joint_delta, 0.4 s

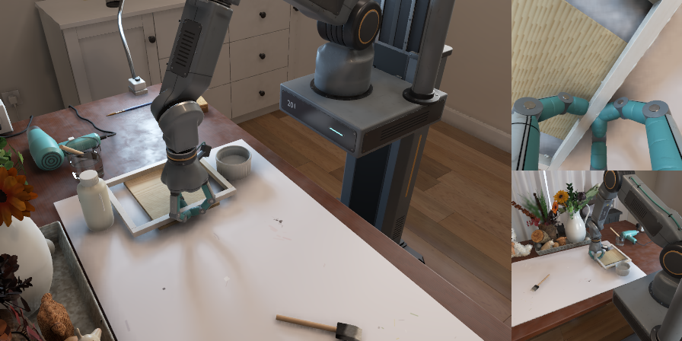R joints -8 54 99 -8 31 -90, 569 74 15, 0 0 -100, 0 100 0, 8, tips 0 -18 133, 7 7 131, -5 6 131. Torso joints 512. Camera 888 777 676, -47 -66 -58, -82 58 0

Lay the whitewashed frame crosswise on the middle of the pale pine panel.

R499500500497500503519t500489500i512506501m486507501
